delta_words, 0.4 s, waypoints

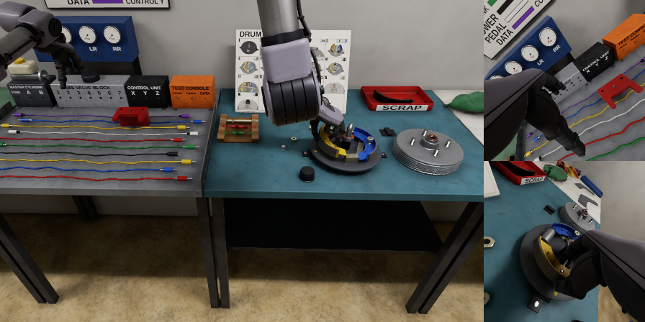R 248 565 817, 0 100 1, 100 0 0, 28, tips 14 25 124, 22 68 125, 5 68 125, -12 42 56, -28 40 51. L -526 414 937, 0 100 0, -3 0 -100, 96, tips 15 12 123, 26 -105 124, 5 -106 125, -16 -106 122, -40 -102 103. Base. Camera 635, -1 63 78, 100 1 0

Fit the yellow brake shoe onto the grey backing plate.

R right 1 down 10 close 15t502521494i499489497m500489496r500500500l500500500 L right 0 B500500500
